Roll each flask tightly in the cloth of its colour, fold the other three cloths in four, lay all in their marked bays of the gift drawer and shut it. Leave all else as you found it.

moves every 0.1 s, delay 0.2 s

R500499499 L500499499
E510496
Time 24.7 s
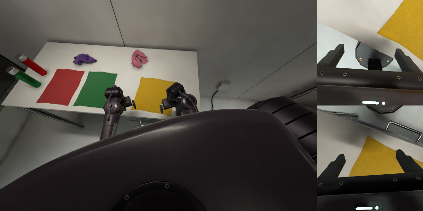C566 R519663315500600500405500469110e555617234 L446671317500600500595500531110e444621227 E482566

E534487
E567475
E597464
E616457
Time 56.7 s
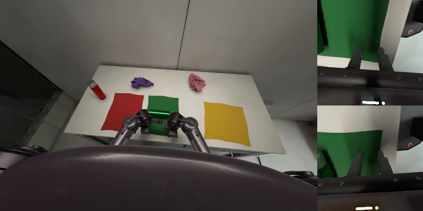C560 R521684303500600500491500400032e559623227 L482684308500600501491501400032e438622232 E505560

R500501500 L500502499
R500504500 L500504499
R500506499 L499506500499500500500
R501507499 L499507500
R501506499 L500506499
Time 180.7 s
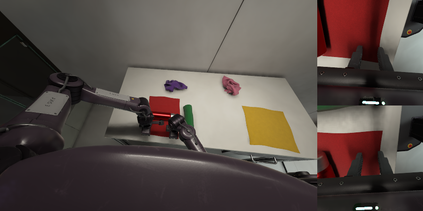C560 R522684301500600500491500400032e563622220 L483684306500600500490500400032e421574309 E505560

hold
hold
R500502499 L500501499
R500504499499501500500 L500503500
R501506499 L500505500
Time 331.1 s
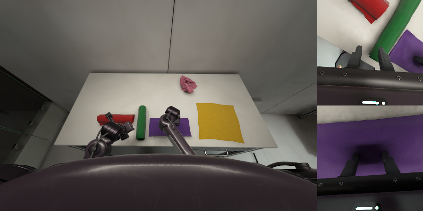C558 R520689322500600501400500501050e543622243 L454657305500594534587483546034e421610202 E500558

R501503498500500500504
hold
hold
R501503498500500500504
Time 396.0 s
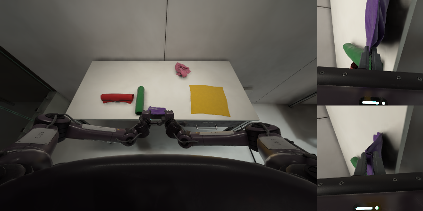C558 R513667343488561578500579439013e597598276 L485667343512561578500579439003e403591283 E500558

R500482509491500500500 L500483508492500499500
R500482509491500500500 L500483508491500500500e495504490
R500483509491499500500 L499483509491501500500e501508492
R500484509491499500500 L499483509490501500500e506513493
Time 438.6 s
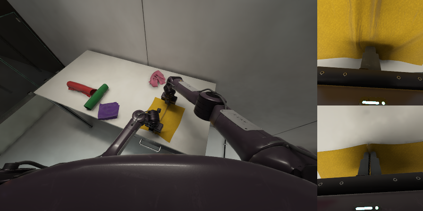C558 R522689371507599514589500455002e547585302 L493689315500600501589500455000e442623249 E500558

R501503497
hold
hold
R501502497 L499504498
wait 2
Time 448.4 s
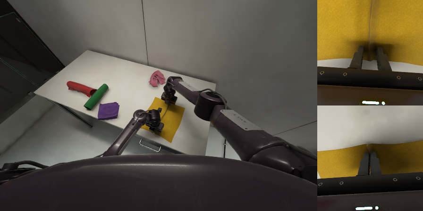C558 R522689371507599514589500455002e547585302 L494689316500600500589500455026e442622250 E500558

hold
hold
hold
L499503499500500500493
hold
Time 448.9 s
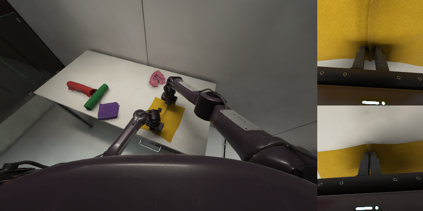C558 R522689371507599514589500455002e547585302 L494689316500600500589500455020e442622250 E500558

L499504499500500500495
hold
L499503498500500500497
hold
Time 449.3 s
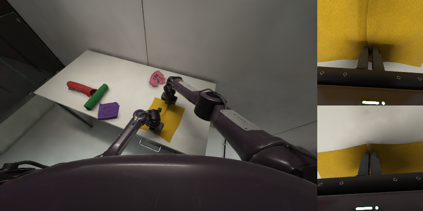C558 R522689371507599514589500455002e547585302 L494689316500600500589500455007e442622250 E500558

L499503499500500501497
hold
L499504498
L499504498500500500504
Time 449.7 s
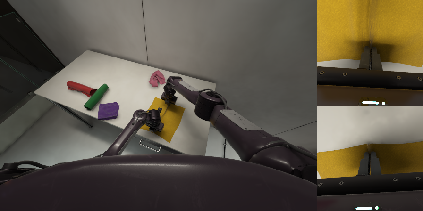C558 R522689371507599514589500455002e547585302 L494689316500600501589500455002e442622250 E500558

hold
L499503498
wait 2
L499504499
hold
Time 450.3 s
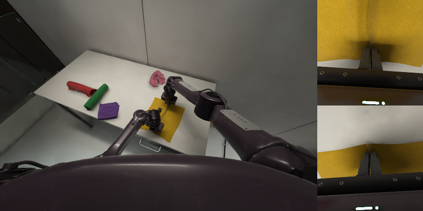C558 R522689371507599514589500455002e547585302 L494689316500600501589500455002e442622250 E500558

hold
L499503498
hold
hold
L499504499
hold
hold
L499503499
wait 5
R501500497 L499502498
R501498497 L499499498
R501493497 L499494499501500500500
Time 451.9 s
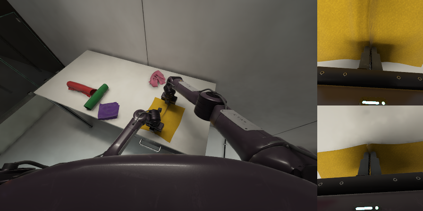C558 R522689371507599514589500455002e547585302 L494689316500600500589500455002e442622250 E500558

R501487497 L500488498501500499500
R500481497500499500500 L500483497502500499500
R500479496 L500480497502500499500
R500478496 L499478498502500499500
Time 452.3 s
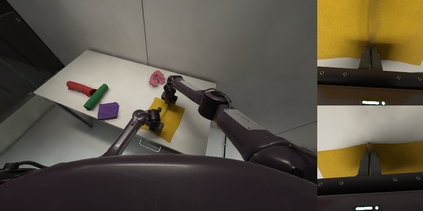C558 R522685370507599514589500455002e554584302 L494686315501600502589500455002e444623245 E500558

R500478497 L499478498502499499500
R499478498499499500500 L499478498503499499500
R498478498500498500500 L498479497504499499500
R496478497 L497479497504498498500
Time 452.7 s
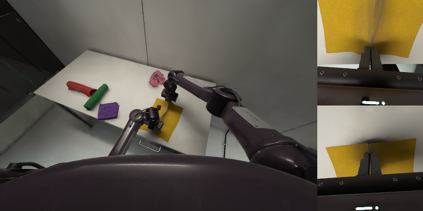C558 R521676370507599514590500456002e559581304 L494676314503600505590500456002e449623240 E500558

R495478496500499499500 L497479497504498498500
R495478496500498499500 L497479496504499499500
R494479496 L497479495504499499500
R493479497500499500500 L496479495504498498500
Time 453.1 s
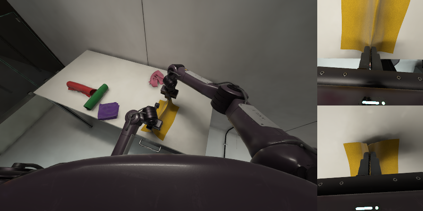C558 R520666369507599515591499458002e563578305 L492666313505599512591500458002e452623233 E500558

R492479497500498500500 L496480495503498498500
R491480496500498500500 L495480495503499499500
R492480496 L495481495504499499500
R493483496500499500500 L496484495503498499500
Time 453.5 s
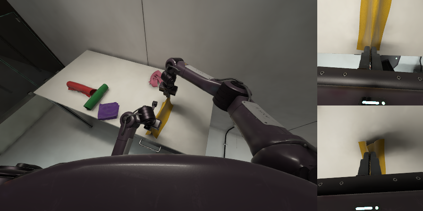C558 R517657368507599515592500460002e563575306 L491657312508598517591500460002e455622227 E500558

R494487496e496490504 L496487496502499499500
R495491498501499499500e496490504 L498492497502499499500e499500496
R497495499e496493503 L499495498e494501499
R499498498500500500500 Le497500500
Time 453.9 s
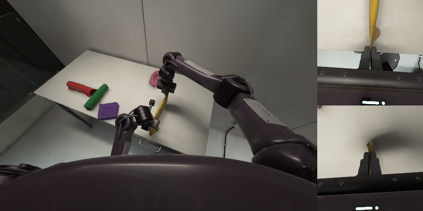C558 R514650367507599516592500461002e562571308 L489651310509597522592500461002e456621224 E500558

hold
hold
hold
L500499498
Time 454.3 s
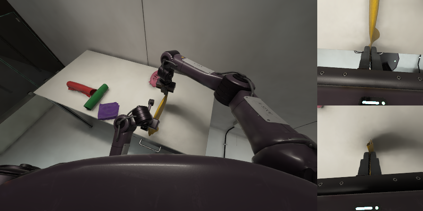C558 R513650367507598516592499462002e562571308 L489650310509597522592500462002e455621223 E500558

hold
R500499499
hold
L500500499
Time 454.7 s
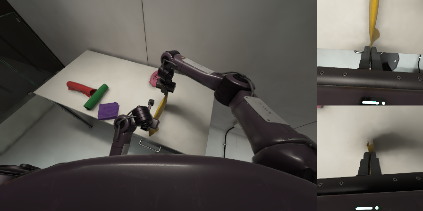C558 R513650367507598516592499462002e562571308 L489650310509597522592500462002e455621223 E500558

hold
R500500499
hold
hold
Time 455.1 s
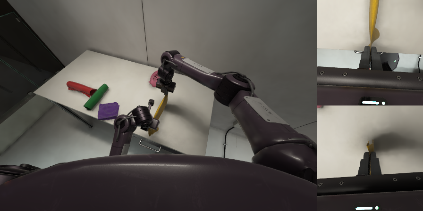C558 R513650367507598516592499461002e562570308 L489650310509597522592500462002e455621223 E500558

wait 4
R499499499 L499499499
R496499500 L497499499
R492499501500499500500e488493503 L494500500
R489499501e484491504 L491500501
R486499502500499500500 L487500501500499500500e499500498
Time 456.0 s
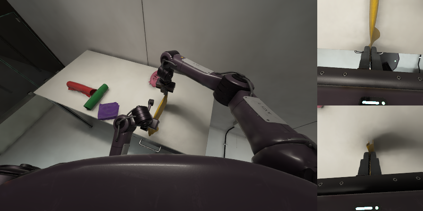C558 R512650367507599516592499462002e560569308 L488650310509597522592500462002e455621223 E500558

R483501503500499501500 L486501501e494500497
R484504503500498501500 L487504501500498501500
R489507501500498502500 L490507500499498502500
R498511498501499503500 L498511498498499503500
